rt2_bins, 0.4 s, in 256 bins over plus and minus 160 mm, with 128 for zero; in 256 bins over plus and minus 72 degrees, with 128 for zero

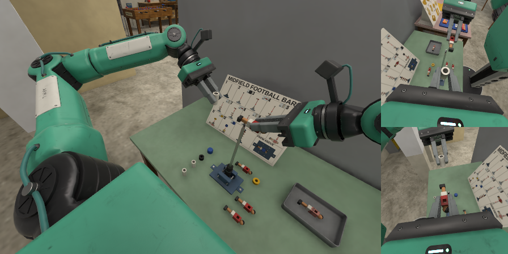R 436 110 354, 7 80 -59, 100 -8 1, 18. L 456 258 362, -3 -81 -59, -100 4 1, 19. Base. Camera 116 56 608, 54 48 -69, 66 -75 0

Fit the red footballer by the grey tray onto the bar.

0 138 151 128 128 128 128 223 128 128 128 128 128 128 221 128 128 128
